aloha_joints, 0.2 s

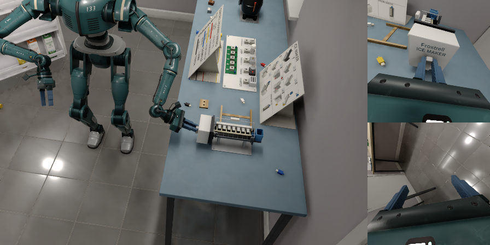R joints 62 44 -89 123 21 -68 -47, 474 -98 111, 68 20 -71, -44 -66 -61, 106. L joints 66 58 -98 69 22 -88 -57, 469 644 90, 1 93 -36, 100 -1 1, 15. Torso joints 424. Base. Camera 1523 666 1371, -64 -5 -76, -14 99 6
[1.146, 1.019, -1.710, 1.196, 0.383, -1.534, -0.989, 0.14, 1.090, 0.769, -1.551, 2.139, 0.362, -1.182, -0.827, 0.97, 0.424, 0.000, 0.000, 0.000]

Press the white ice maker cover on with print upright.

[1.142, 0.998, -1.709, 1.147, 0.383, -1.532, -0.988, 0.00, 1.090, 0.769, -1.551, 2.139, 0.363, -1.181, -0.827, 0.97, 0.424, 0.000, 0.000, 0.000]
